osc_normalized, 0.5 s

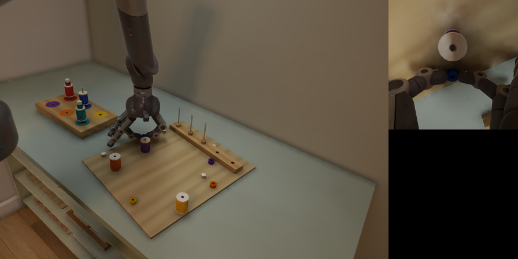R 604 5 28, 0 0 -100, -66 75 0, 15, tips 0 -21 157, 30 113 167, 0 17 159, -30 114 165. Base. Camera -55 -521 606, 76 37 -53, 49 -87 8

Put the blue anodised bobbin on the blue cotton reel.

[0.036, 0.372, 0.581, 0.000, 0.000, 0.000, 1.00, 0.000, 0.000, 0.000, 0.000, -0.055, 0.033, 0.000, -0.007, -0.004, 0.000, -0.075, 0.044, 0.000, 0.000, 0.000]
